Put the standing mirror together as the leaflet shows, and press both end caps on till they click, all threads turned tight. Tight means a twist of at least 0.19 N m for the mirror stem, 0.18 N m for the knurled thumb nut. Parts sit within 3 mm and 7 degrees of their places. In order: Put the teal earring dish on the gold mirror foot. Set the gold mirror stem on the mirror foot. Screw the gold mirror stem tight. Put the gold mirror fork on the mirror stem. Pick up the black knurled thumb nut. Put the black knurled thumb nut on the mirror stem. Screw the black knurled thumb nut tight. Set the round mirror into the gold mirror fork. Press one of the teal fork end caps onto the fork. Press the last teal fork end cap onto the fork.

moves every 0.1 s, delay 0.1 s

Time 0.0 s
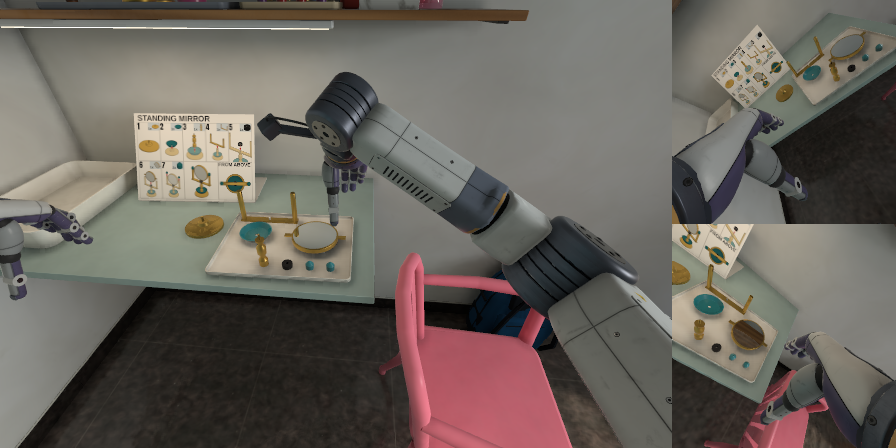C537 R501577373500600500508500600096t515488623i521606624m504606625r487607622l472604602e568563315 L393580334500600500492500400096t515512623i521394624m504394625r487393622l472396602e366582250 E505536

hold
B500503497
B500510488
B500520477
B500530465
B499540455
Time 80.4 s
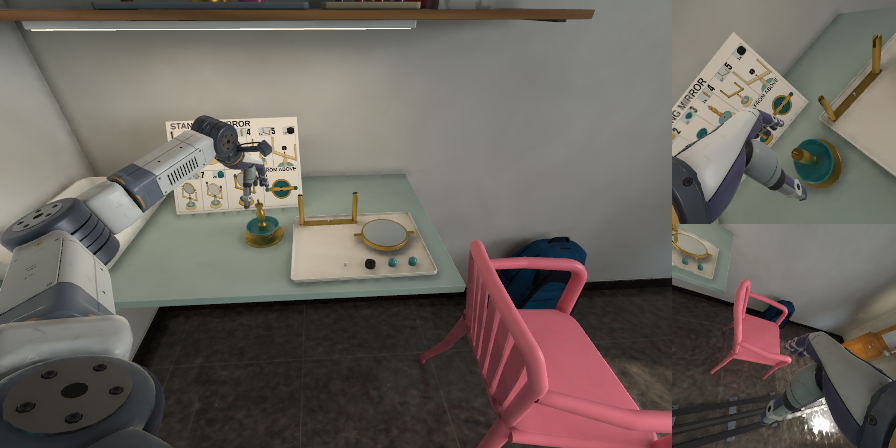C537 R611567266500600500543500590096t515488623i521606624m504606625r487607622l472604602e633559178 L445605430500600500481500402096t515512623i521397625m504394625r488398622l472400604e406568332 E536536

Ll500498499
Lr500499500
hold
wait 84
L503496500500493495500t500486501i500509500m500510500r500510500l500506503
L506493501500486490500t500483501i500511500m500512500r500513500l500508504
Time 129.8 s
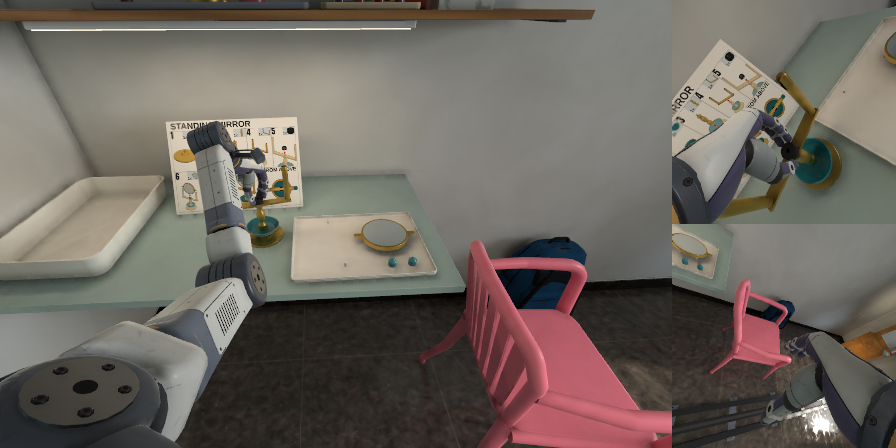C537 R611567266500600500543500590096t515488623i521606624m504606625r487607622l472604602e633559178 L445609430501600500478500403028t515475625i523432626m506432625r490457556l478458551e458601340 E536536

L501500500500443501500r500501504l501501504
L501500500500443501500t500499500r500501506l501502504
L501500500499443501500m500499500r500501505l501502503
L501500501499442501500
L500499501499444501500l500500502
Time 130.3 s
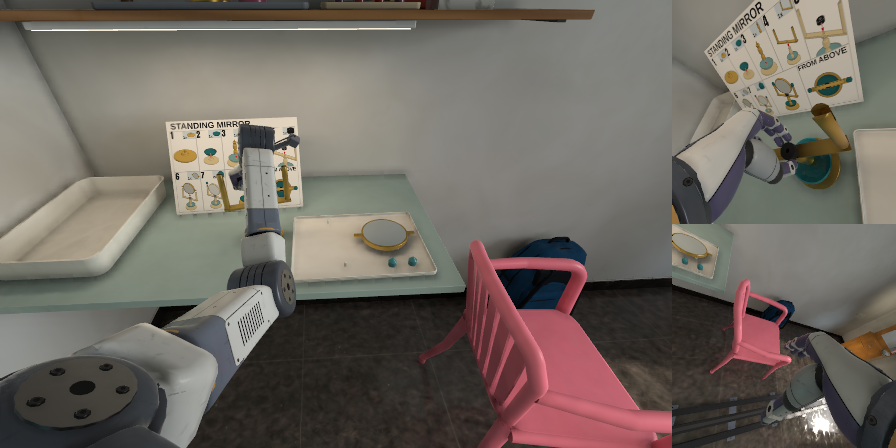C537 R611567266500600500543500590096t515488623i521606624m504606625r487607622l472604602e633559178 L445609430501600500568499427028t515475625i524431626m506432625r490459563l479462557e471600339 E536536

L500499500499453501500r500500501
L500499500499461501500
L500500500500466501500l500499501
L500500500500474501500
L499499500500486500500
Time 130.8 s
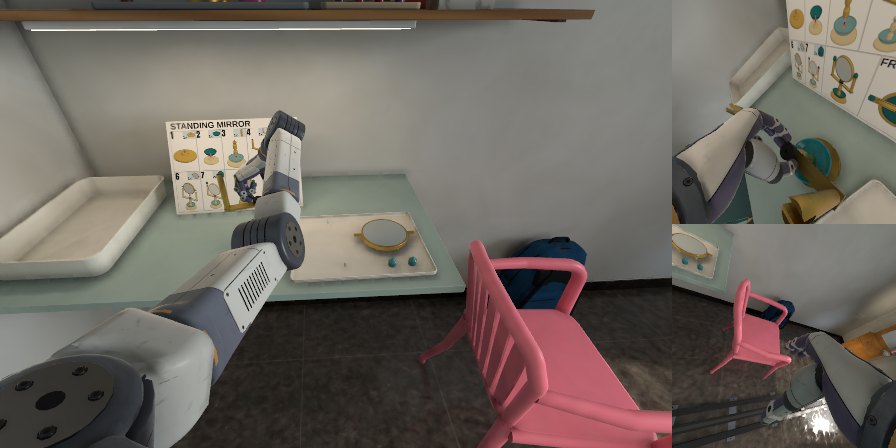C537 R611567266500600500543500590096t515488623i521606624m504606625r487607622l472604602e633559178 L446609430500600500600500497028t515475624i524431626m506431625r490460566l478461559e473579347 E536536

hold
L500500500
hold
Lt500494500i500507500m500505500
L500500500500501500500
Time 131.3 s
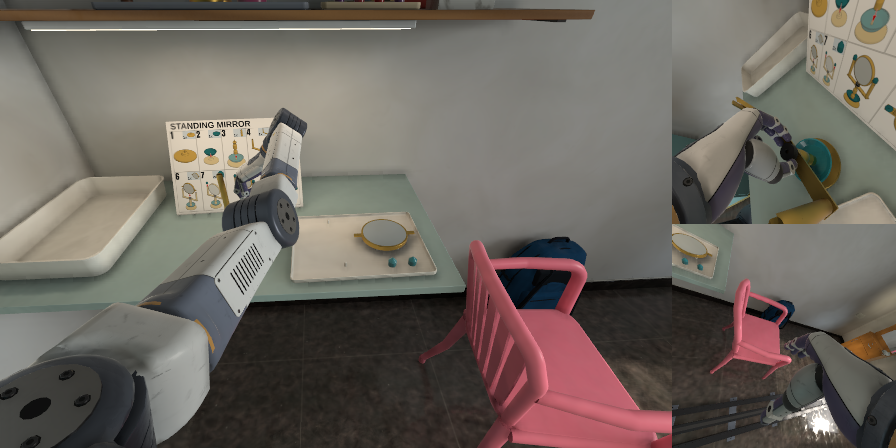C537 R611567266500600500543500590096t515488623i521606624m504606625r487607622l472604602e633559178 L445609430500600500600500509028t515475625i524432626m506432625r490460566l478461559e471573349 E536536

Lt500499499i500507499m500505500
L500500499500502500500t500497499i500503499m500501500
L501501499499503500500t501491498i499504499m500502499r500500499l501500499
L501500500500506500500t501486497i499505498m500503498r500500497l501500497
L501500500500510500500t501486497i499507498m500504498
